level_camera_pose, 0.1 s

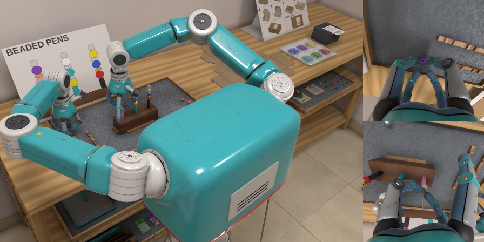R -173 802 1016, 1 100 0, -100 1 0, 9, tips 0 -11 111, 83 0 118, 0 11 111, -84 0 118. L -365 874 959, 2 100 0, 99 -2 13, 25, tips 0 19 123, 18 0 124, 0 -19 124, -18 0 123. Base. Camera 930, 4 65 76, 100 -6 0
R457701504501600500400501500009t500500500i500500500m500500500r500500500 L409719490502600500599498513025t500500500i500500500m500500500r500500500 B500500500

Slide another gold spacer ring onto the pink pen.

R457699504501600500400501500018t500494500i503500498m500506500r497500498 L409718490502600500599498513025i499500500m500501500
